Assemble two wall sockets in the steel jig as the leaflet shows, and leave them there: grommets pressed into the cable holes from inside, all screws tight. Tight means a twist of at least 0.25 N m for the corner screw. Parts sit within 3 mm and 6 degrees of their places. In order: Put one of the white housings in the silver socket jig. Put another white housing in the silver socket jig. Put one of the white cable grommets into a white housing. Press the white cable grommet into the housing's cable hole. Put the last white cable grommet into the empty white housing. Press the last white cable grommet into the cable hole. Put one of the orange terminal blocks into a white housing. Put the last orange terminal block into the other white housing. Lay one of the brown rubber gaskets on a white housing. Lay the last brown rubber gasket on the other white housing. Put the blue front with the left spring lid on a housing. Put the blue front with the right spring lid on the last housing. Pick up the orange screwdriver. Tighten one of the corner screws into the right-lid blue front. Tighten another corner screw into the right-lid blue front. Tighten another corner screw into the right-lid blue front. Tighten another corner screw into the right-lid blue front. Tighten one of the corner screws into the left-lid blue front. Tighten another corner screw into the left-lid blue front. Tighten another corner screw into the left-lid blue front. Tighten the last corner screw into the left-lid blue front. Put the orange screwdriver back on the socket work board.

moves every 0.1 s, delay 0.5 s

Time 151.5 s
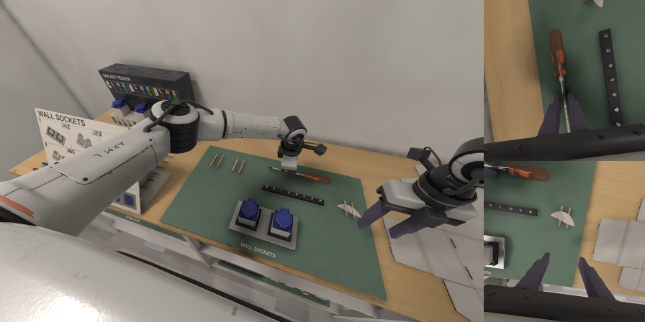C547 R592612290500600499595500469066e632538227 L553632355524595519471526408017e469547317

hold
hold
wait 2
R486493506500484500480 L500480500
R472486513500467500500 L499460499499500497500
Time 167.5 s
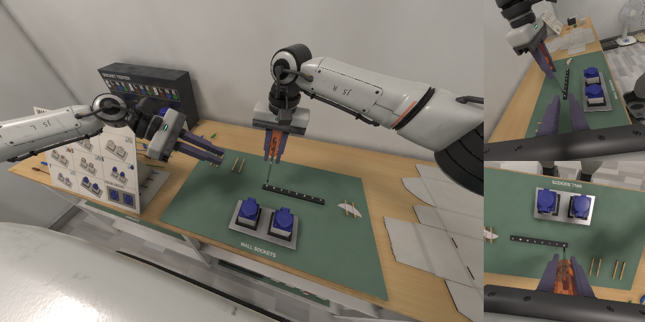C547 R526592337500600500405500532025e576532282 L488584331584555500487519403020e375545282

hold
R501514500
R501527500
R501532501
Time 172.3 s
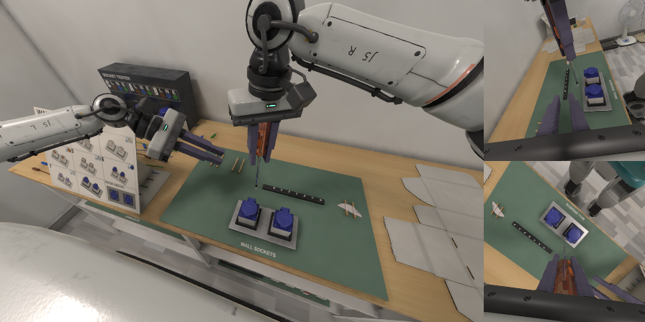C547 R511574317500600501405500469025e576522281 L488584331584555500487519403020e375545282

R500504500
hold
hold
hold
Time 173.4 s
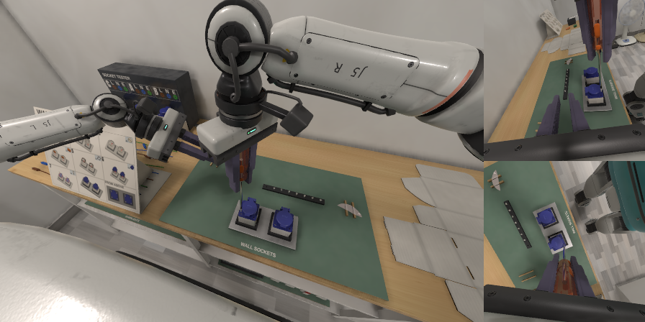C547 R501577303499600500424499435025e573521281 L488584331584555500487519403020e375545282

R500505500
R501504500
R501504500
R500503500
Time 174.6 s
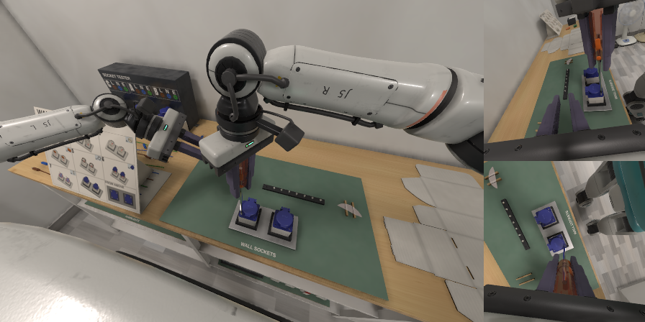C547 R501584303501600500425500434025e572524282 L488584331584555500487519403020e375545282

R500506499501561499500
R500506499501561499500
R500506500500561500500
R500506500500561500500
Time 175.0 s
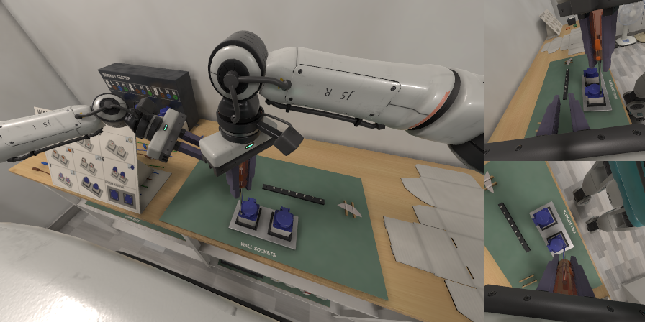C547 R501584303500600500416500446025e573524282 L488584331584555500487519403020e375545282

R500506500500561500500
R500506499501560500500
R501506499501561500500
R501506499500561500500
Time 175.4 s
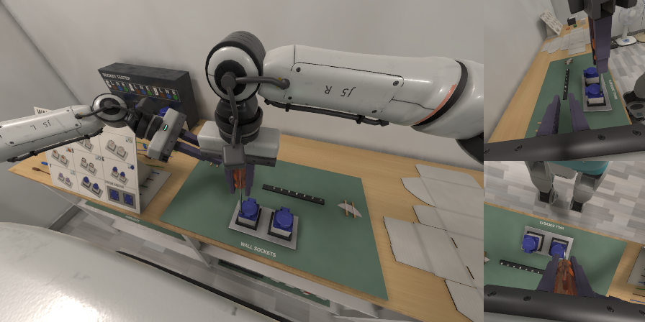C547 R501584303501600501405500531025e573522282 L488584331584555500487519403020e375545282

R500506500500561500500
R500506500500561500500e498491498
R500506499500561500500e498489497
R500506499500561500500
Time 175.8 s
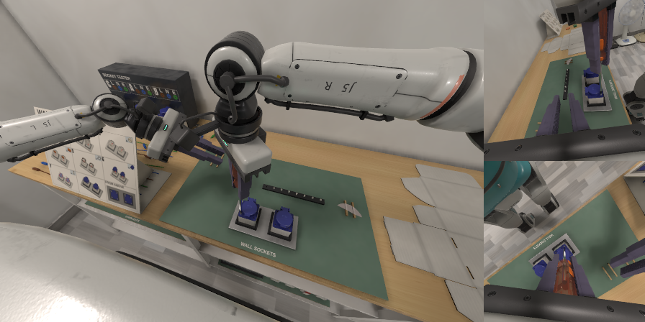C547 R501584303501600501465499594025e572519281 L488584331584555500487519403020e375545282

R500506499500561500500
R500506499500561500500
R500506499500561500500
R500506499500561500500
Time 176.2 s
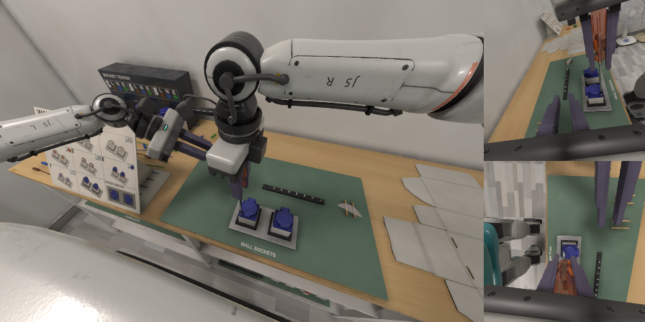C547 R501584303501600501551499586025e572515280 L488584331584555500487519403020e375545282

R500506499500560500500
R500506500500560500500
R500506500500557500500
R500506499500536500500
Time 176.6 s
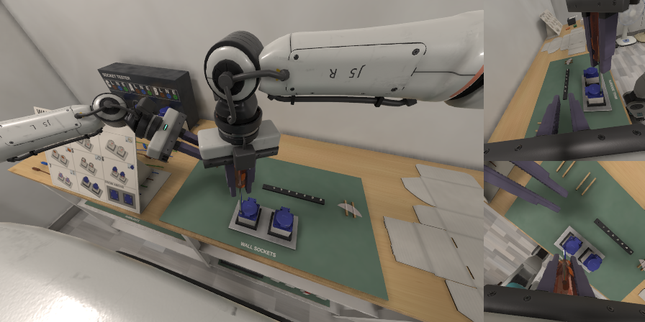C547 R501584303501600501599499513025e571509279 L488584331584555500487519403020e375545282

R500506499500514499500
hold
hold
R501502500499501501500
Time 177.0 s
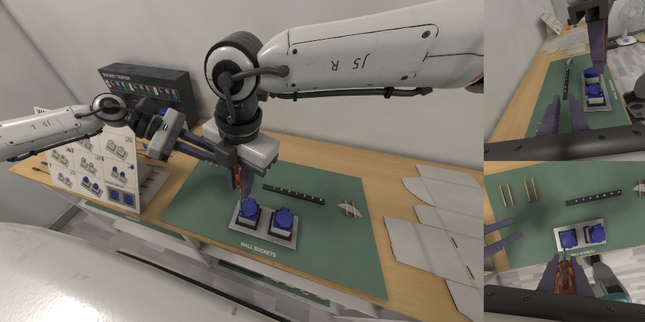C547 R501584303501600501572500431025e570504277 L488584331584555500487519403020e375545282

R502500500499496501500
R501499500499475501500
R501499500500453500500
R500499500500443500500
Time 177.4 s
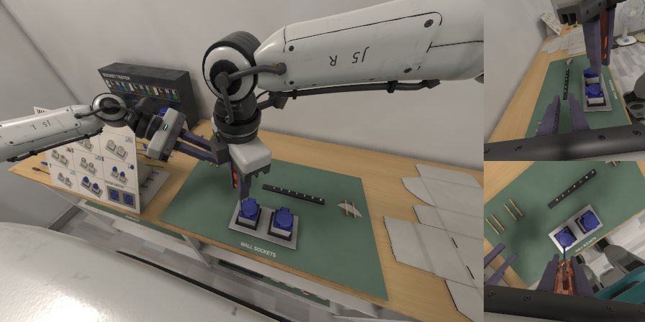C547 R501584303501600501547500412025e569502276 L488584331584555500487519403020e375545282

R500500500500441500500
R500500500500441500500
R501500500500441500500
R501500500500441500500e503509503
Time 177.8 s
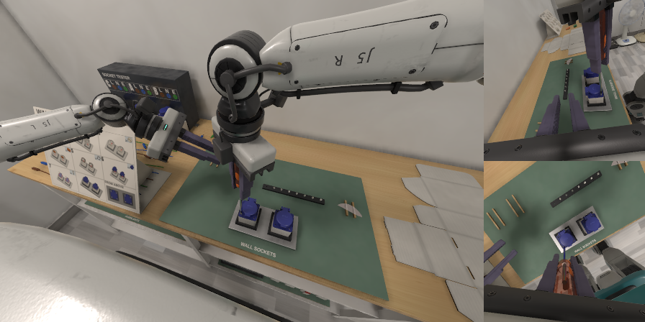C547 R501584303500600500560500420025e570503276 L488584331584555500487519403020e375545282

R500500500500441500500
R500500500500440500500
R500500500500440500500
R500500500500441500500
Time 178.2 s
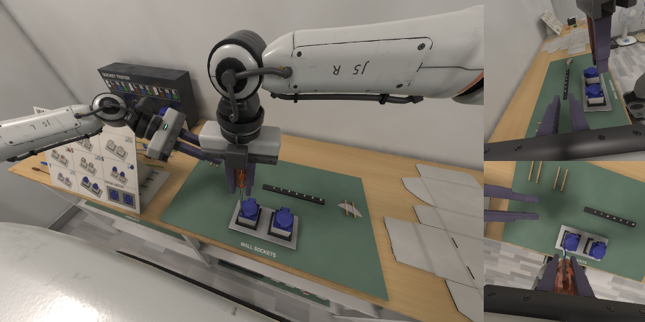C547 R501584303500600500600500495025e572510278 L488584331584555500487519403020e375545282

R500500501500441500500
R500500500500441500500
R500500500500441500500
R500500500500440500500
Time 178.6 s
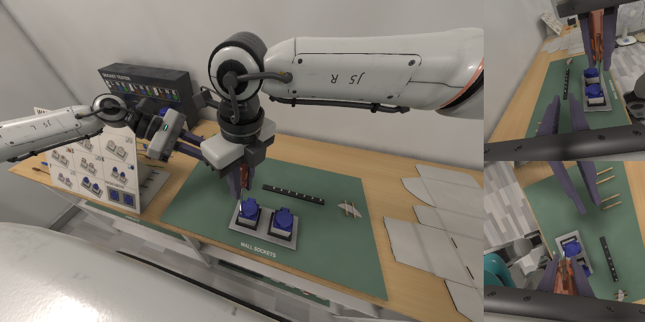C547 R501584303500600500566500575025e573515280 L488584331584555500487519403020e375545282

R500499501500440500500
R499500500500441500500
R499500500500441500500
R500500500500440499500
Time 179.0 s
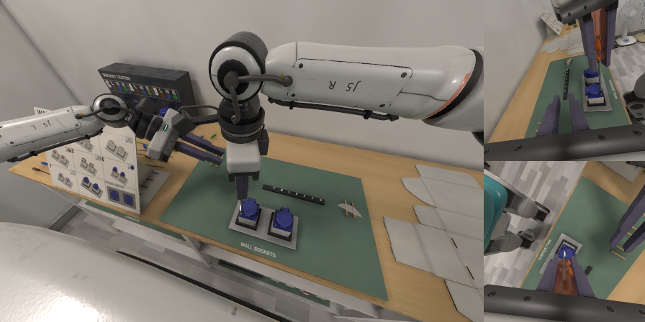C547 R502584303500600500483500598025e573519281 L488584331584555500487519403020e375545282

R500500500500440499500
R500500500500441500500
R500500500500445500500
R500504500500465500500
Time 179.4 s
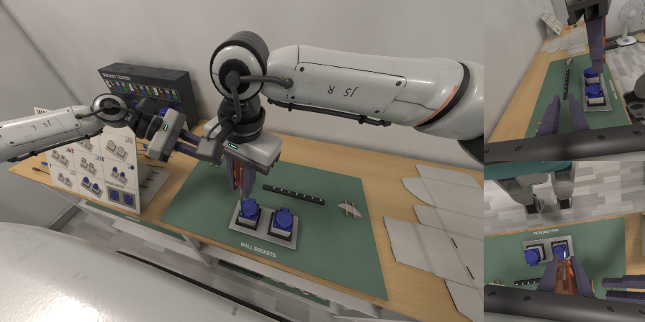C547 R501584303500600500412500548025e573523282 L488584331584555500487519403020e375545282

R500507500500492500500
R500506500500523500500
R500506500500547500500
R500507500500558499500
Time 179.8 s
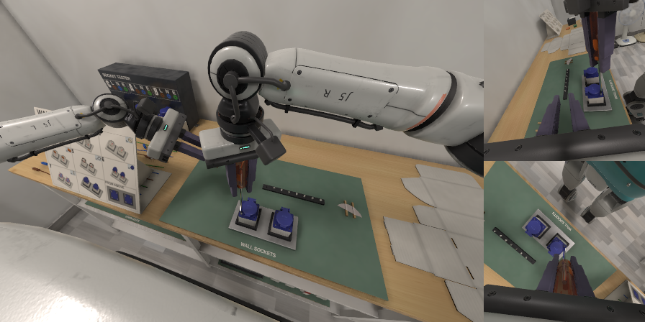C547 R501584303500600500408500461025e573526282 L488584331584555500487519403020e375545282

R499507499501561499500e499493499
R500507499501562499500e499493499
R500507500501562500500e500495499
R501507500500562500500e501496499
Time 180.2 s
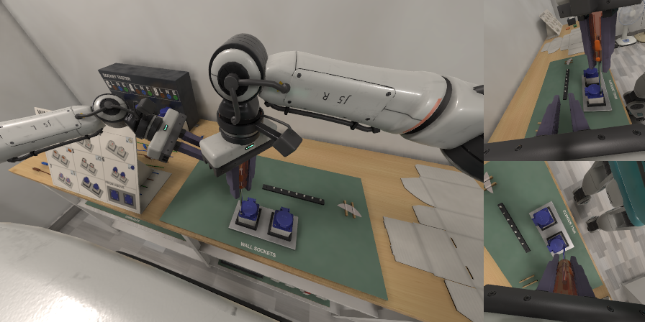C547 R501584303500600500415500447025e573526283 L488584331584555500487519403020e375545282

R501507500500562500500
R501507500501562500500
R500507499501561500500
R500507500501561500500
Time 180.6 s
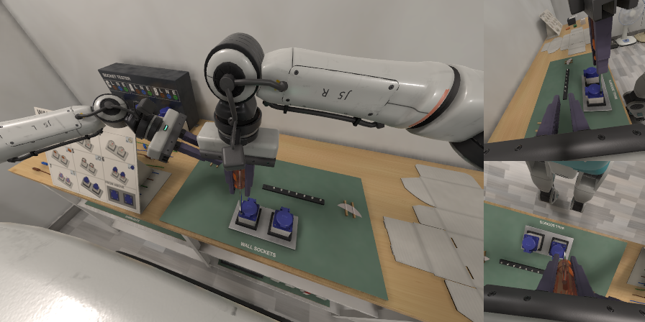C547 R501584303501600501405501530025e572523282 L488584331584555500487519403020e375545282

R500507500501562500500
R501507500501562500500
R501507500501562500500
R500507500501562500500
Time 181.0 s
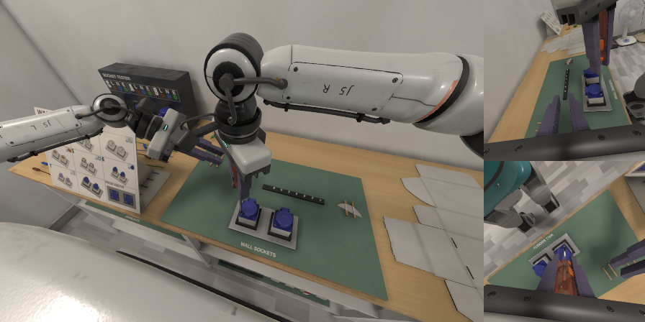C547 R501584303501600501465500594025e572520282 L488584331584555500487519403020e375545282

R500507500501561500500
R500507500501561500500e499490497
R500507500501562500500e499488496
R500507500501562500500e498488496
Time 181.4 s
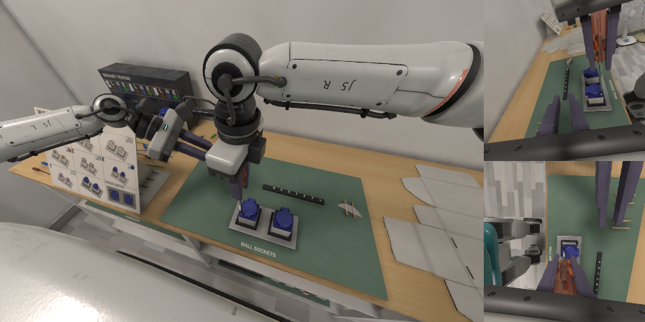C547 R501584303502600501551499586025e572517281 L488584331584555500487519403020e375545282

R500507500501561500500
R500507500501561500500
R500507500501558500500
R500507500501537500500
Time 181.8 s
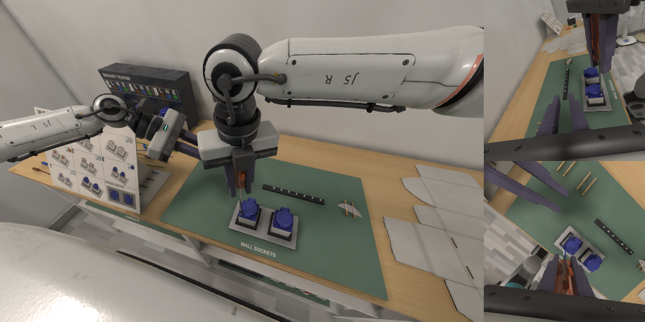C547 R501584303501600500599499514025e571512280 L488584331584555500487519403020e375545282

R501507500500514500500
hold
hold
R501503500
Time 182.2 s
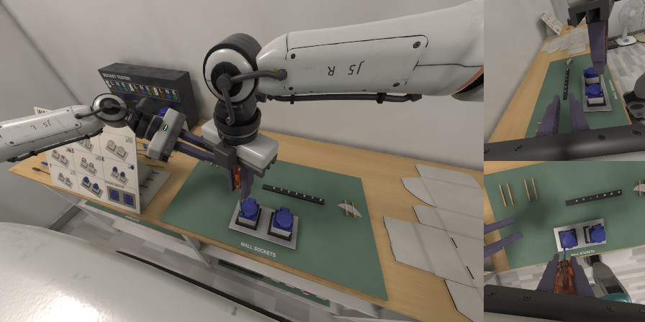C547 R501584303501600501572500431025e570507278 L488584331584555500487519403020e375545282

R502500501499498501500
R502499501499477501500
R501499500500454500500
R500499500500443500500
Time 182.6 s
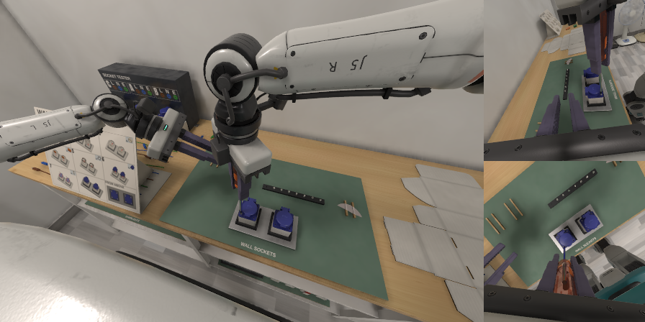C547 R501584303501600501547500412025e570505277 L488584331584555500487519403020e375545282

R500500500500441500500
R500500500500441500500
R500500499500440500500
R500500500500440500500
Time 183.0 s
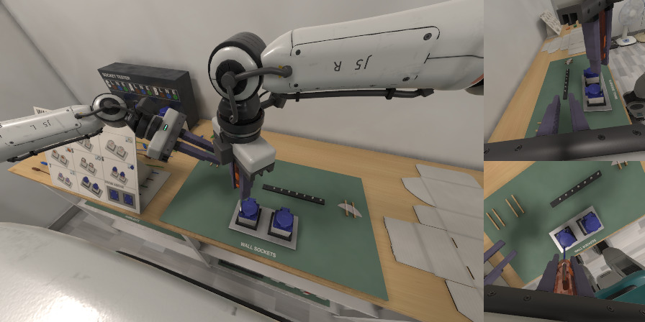C547 R501584303500600500560500420025e571506277 L488584331584555500487519403020e375545282

R501500500500441500500
R500500501500441501500
R500500500500440501500
R500500500500440500500
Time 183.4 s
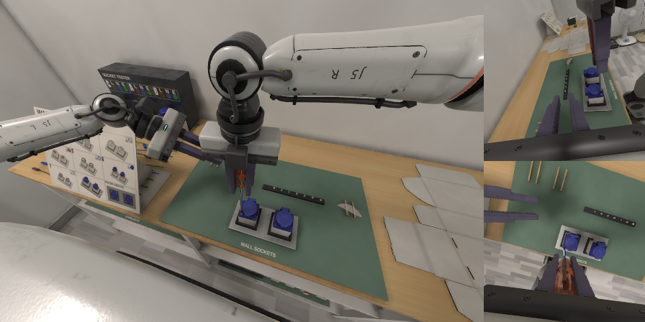C547 R501584303500600500600500494025e572512279 L488584331584555500487519403020e375545282

R500500500500441500500
R500500500500441500500
R500500500500441500500
R500501500500441500500
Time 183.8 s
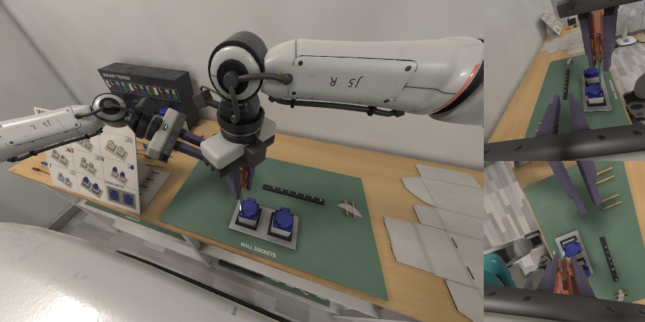C547 R501584303500600500566500575025e573517280 L488584331584555500487519403020e375545282

R500500500500440500500
R499500500500440500500
R499500501500441500500
R500500500500441500500
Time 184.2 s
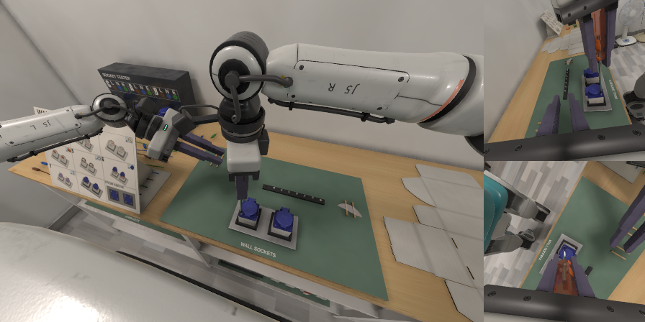C547 R501584303500600500483500598025e573521281 L488584331584555500487519403020e375545282

R500500500500440500500
R500500500500440500500
R500500500500445500500
R500503500500466500500
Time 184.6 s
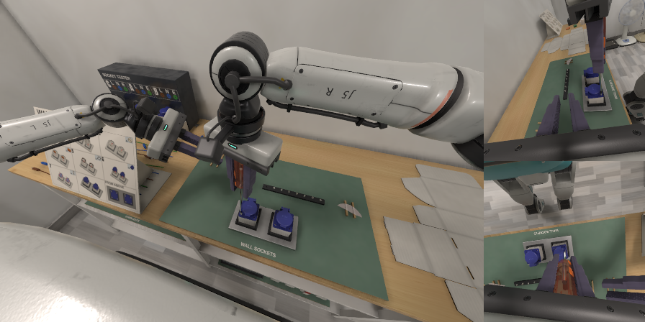C547 R501584303500600500412500548025e573524282 L488584331584555500487519403020e375545282

R500506500500492500500
R500506500500523500500
R500506500500547499500
R500507500500558499500
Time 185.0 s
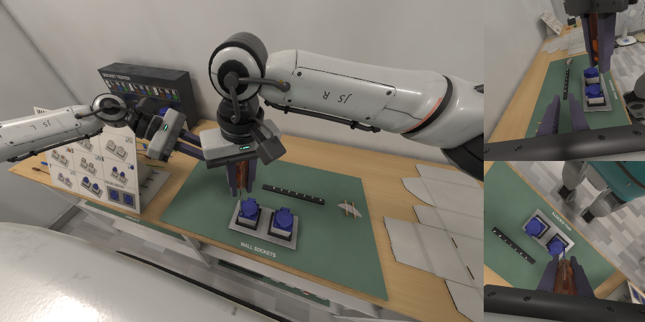C547 R501584303500600500408500460025e573527282 L488584331584555500487519403020e375545282

R499507499501561499500e500494499
R500507499501562499500e500493499
R500507500501562500500
R500507500500561500500
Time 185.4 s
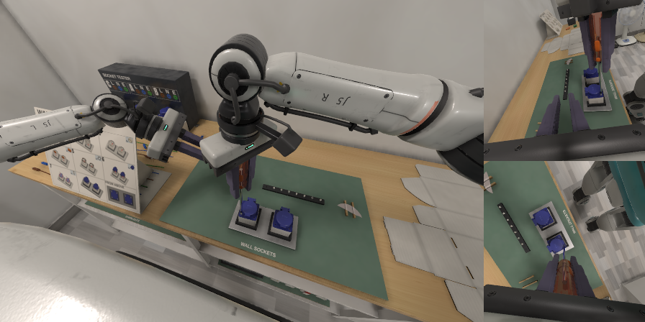C547 R501584303500600500415500447025e573527283 L488584331584555500487519403020e375545282

R500507500500561500500
R501507499501562500500
R501507499501562500500
R501507500501562500500
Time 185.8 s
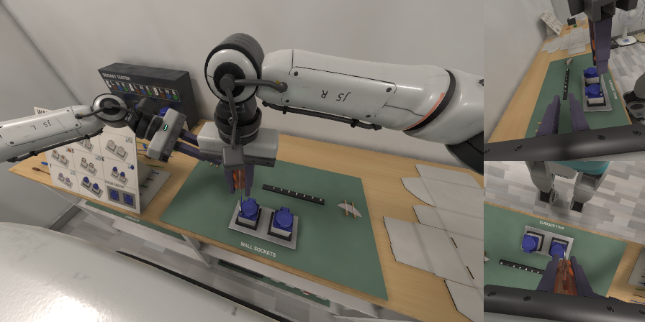C547 R501584303501600501405501530025e572524282 L488584331584555500487519403020e375545282

R500507500500562500500
R500507500501561500500
R500507499501561500500
R500507500501562500500
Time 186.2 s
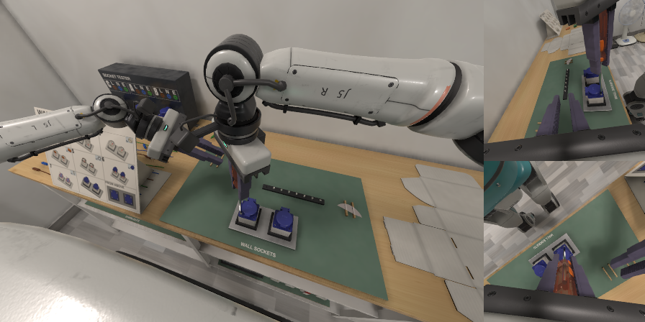C547 R501585303501600501465500593025e572522282 L488584331584555500487519403020e375545282

R500507500501562501500
R500507500501562501500
R500507500501561500500
R500507500501561500500e498489497
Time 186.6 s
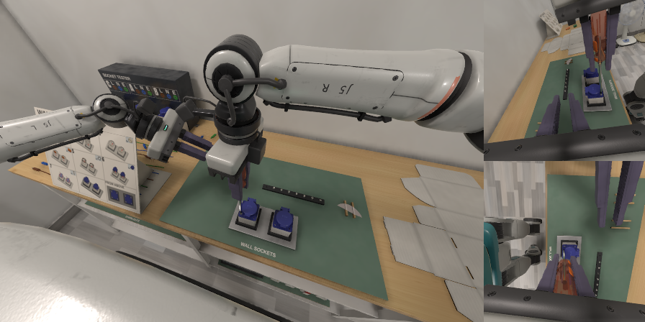C547 R501585303502600501551499586025e572519281 L488584331584555500487519403020e375545282

R500507500501562500500e498488496
R500507500501562500500e498489496
R500507500500558500500e497490497
R500507500500537500500
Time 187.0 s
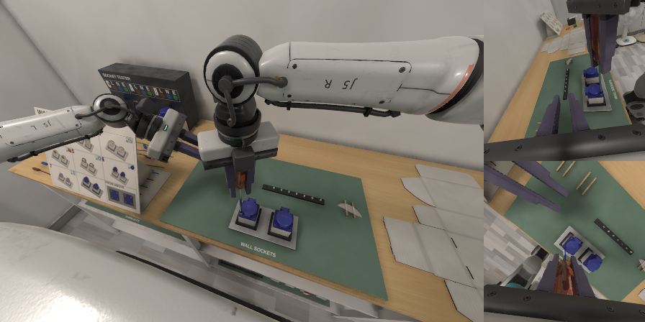C547 R501585303501600501599499513025e572515280 L488584331584555500487519403020e375545282

hold
hold
R501507500500502500500
hold
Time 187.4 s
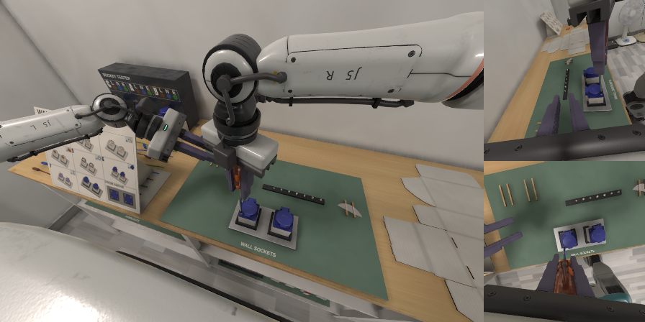C547 R501584303501600501572500431025e571509279 L488584331584555500487519403020e375545282

hold
R501503500
R502500501499497501500
R502499501499476501500
